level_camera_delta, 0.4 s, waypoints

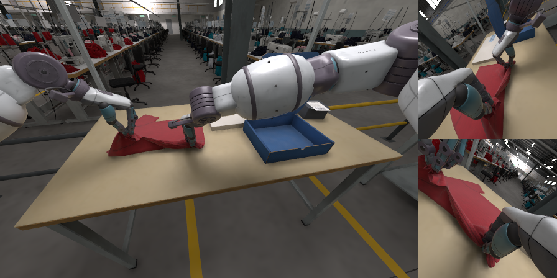R -78 393 466, -1 100 4, -39 -4 92, 0, tips 21 47 154, 31 62 155, 6 61 154. L -307 307 431, 1 100 -1, -69 0 -73, 0, tips 19 -49 153, 31 -63 155, 7 -63 154. Base. Camera 432, 0 63 77, 100 0 0

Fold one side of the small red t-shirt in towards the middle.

R512489511495500499500t505533485i497477489m501490494 L500502507500500500500t506469487i498523489m500508496 B500500500
